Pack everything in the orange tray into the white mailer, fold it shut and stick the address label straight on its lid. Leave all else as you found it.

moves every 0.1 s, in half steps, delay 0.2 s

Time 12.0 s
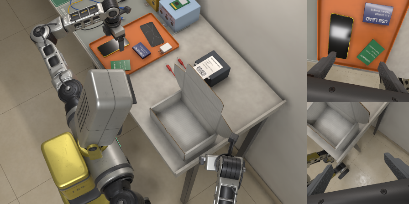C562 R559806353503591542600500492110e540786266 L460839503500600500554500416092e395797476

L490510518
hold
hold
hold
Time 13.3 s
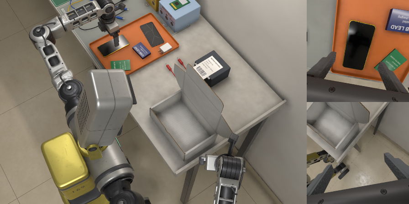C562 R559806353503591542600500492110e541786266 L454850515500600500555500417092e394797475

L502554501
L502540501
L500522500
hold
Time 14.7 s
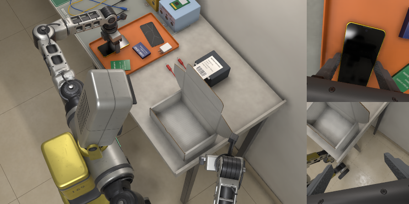C562 R559806353503591542600500492110e540786266 L455865516500600500556500417072e396797476

L520400470500518500500
L539426449500528500500
L555456429500534500500
L561482416499534502500
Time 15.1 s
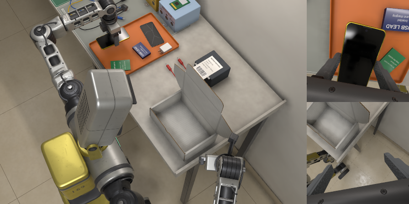C562 R559806353503591542600500492110e541786266 L457845513500600500548500412072e395797476

L564496413497534501500
L564502413498536499500
L565500414498536499500
L564500413500534500500
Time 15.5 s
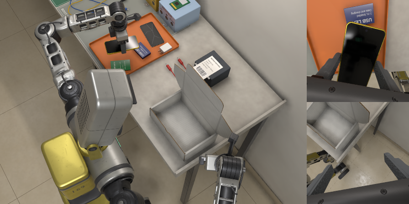C562 R559806353503591542600500492110e541786266 L469840496500600500524500403072e400796479

L564500413500534500500e561492517
L564500413498536499500e568486517
L565500414498536499500
L564500413500534500500
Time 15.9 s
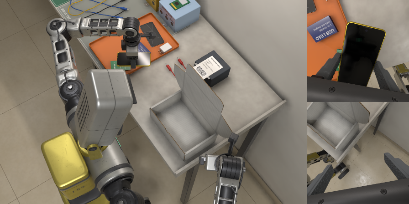C562 R559806353503591542600500492110e541786266 L483840477500600500498500400072e412795483

L564500413500534500500
L564500413498536499500
L564500413498536499500
L565500414501534498500e602488484
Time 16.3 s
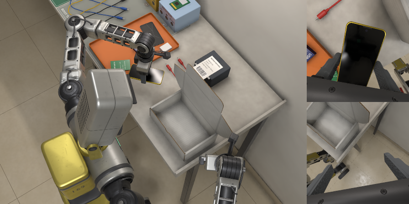C562 R559806353503591542600500492110e541786266 L497840458500600500471500404072e431793486

L565500414501534498500e603486476
L564500413500536500500e601492469
L564500413498536499500e600498459
L564500413498534499500e596496451
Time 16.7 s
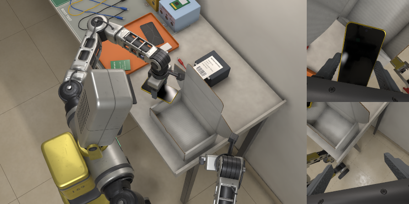C562 R559806353503591542600500492110e541786266 L513840437500600500444500417072e459791480

L564500413498534499500e590496445
L563500414501536498500e583498440
L558500421501534498500e577500436
L536500450500520500500e544498460
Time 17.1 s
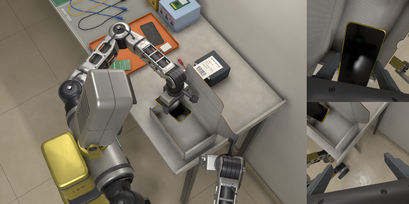C562 R559806353503591542600500492110e541786266 L525841420500600500427500432072e474790472

L514498483498506499500
hold
hold
hold
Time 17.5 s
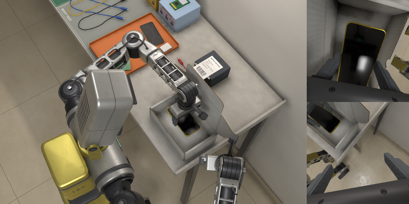C562 R559806353503591542600500492110e541786266 L533841408500600500417500445072e485790462

hold
L499500502
hold
L497500501
hold
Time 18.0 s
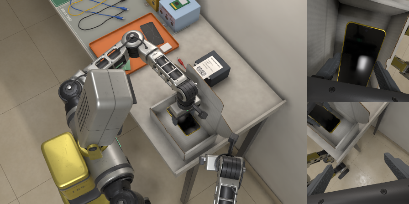C562 R559806353503591542600500492110e540786266 L533841409500600500417500445072e485790463

L500500500
hold
L500520500
L500556500
L500582500
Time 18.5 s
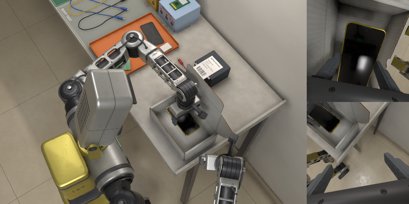C562 R559806353503591542600500492110e541786266 L533841409500600500417500445072e485790463

L501590498
L499578497502500501500
L498558499
L500536500500500500512
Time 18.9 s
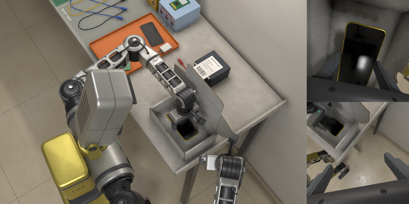C562 R559806353503591542600500492110e541786266 L533856409500600500417500445072e485799463

hold
L500502500
hold
hold
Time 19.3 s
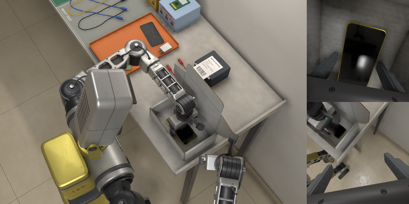C562 R559806353503591542600500492110e541786266 L533865409500600500417500445084e485803462

hold
L500454500e502468501
L498408503
L486392517500502500500
L471406536
L453436560500502500500
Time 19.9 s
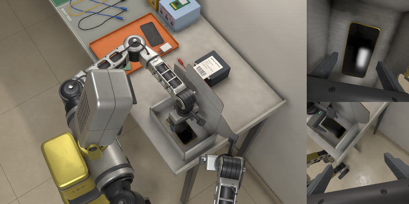C562 R559806353503591542600500492110e541786266 L532852409500600500417500445084e485797463

L439466577500504500500
L433488585
L432498587500502500500e402498552
L429502587
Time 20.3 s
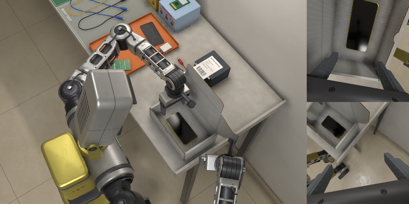C562 R559806353503591542600500492110e540786266 L521840423500600500415500447084e473791473

L431500588502504501503
L434500591
L442500593499504502500
L455502600
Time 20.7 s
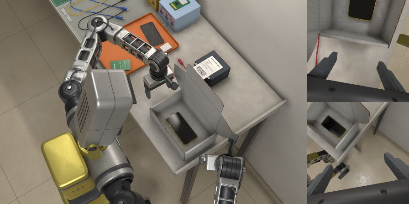C562 R559806353503591542600500492110e540786266 L505840445500600500414501449087e445793484

L467504606502502501500
L484506610502504501500
L496506610e465498498
L502506612
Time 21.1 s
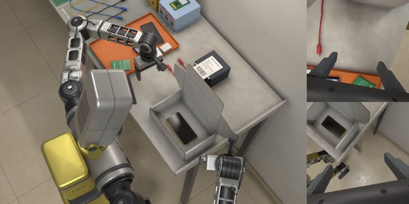C562 R559806353503591542600500492110e540786266 L498841464500600500413500450087e431794486

L503504613503502499500
L504506612502504501500
L504506612500504500503
L504506612501504498500
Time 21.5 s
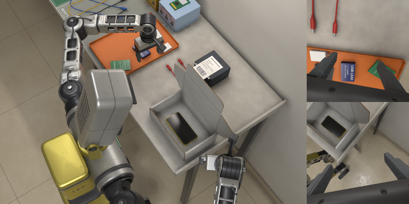C562 R559806353503591542600500492110e540786266 L498842489500600500412500452087e426795485

L504504612
L507506611503504499500
L508506609
L506506595e561492495
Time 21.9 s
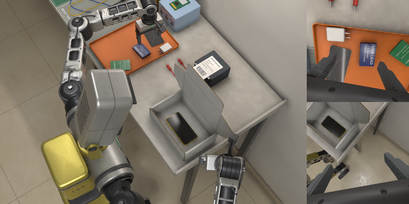C562 R559806353503591542600500492110e540786266 L498843513500600499411500454090e431795486

L507504579502502501500
L506502569
L505502542503502499500
L504500515
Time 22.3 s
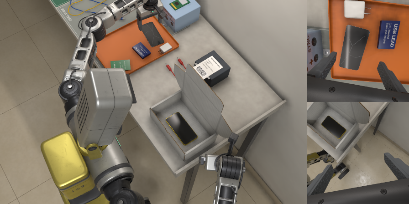C562 R559806353503591542600500492110e540786266 L499844532499600499410499456090e444794484

hold
L504500501500500500500
hold
hold
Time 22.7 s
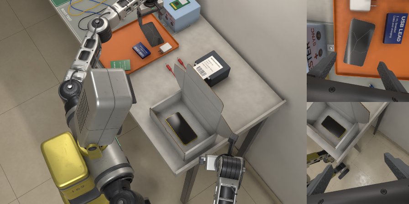C562 R559806353503591542600500492110e540786266 L499845536500600500410500456090e450794483

hold
hold
L504534493500502500500
L506566487
L506578487500502500500
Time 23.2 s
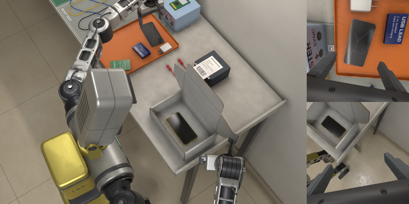C562 R559806353503591542600500492110e540786266 L500845536500600500410500456090e451794483

L506568492
L503554495
L501538498
L500520500
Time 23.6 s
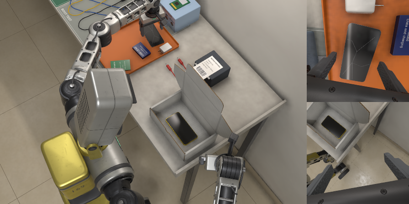C562 R559806353503591542600500492110e540786266 L501861534500600500410500457090e450801483

L500506500
hold
L500500500500500500478
hold
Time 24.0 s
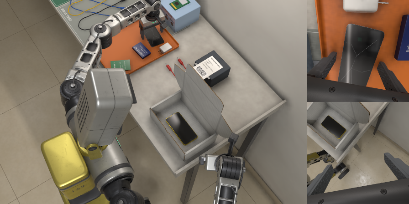C562 R559806353503591542600500492110e540786266 L501865534500600500410500457090e450803483

hold
hold
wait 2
L500454500500500500497
L499408497
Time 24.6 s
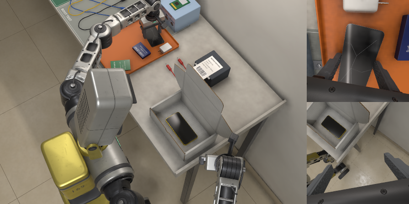C562 R559806353503591542600500492110e540786266 L501865534500600500410500457070e450803483

Re498500499 L498390482501498498497e473450508
L497402462500498500497
L495430432499498502497
L497458408500496500497
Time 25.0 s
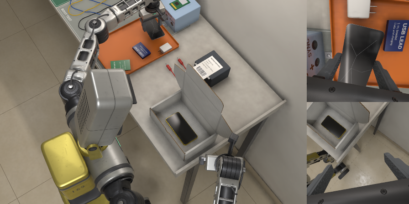C562 R559807353503591542600500492110e540786266 L501847531500600501410501457070e447796484

L494484395498496499497
L494496387498498499497
L495502386497498501497
L497502387497496501497e472494498
